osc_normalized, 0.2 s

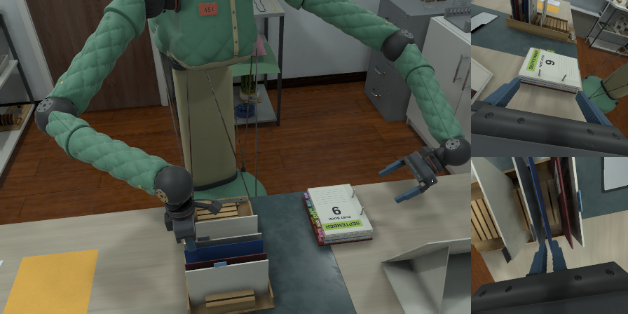R 868 -366 178, 2 9 -100, 97 -24 -1, 11. L 857 282 127, -23 -81 -54, -96 27 0, 110. Base. Camera 1575 -504 1012, -74 28 -62, 38 92 -3

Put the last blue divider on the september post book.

[0.002, 0.010, -0.117, -0.007, -0.006, 0.000, 0.79, 0.000, 0.000, 0.000, 0.000, 0.000, 0.000, -1.00, 0.000, 0.000, 0.000]
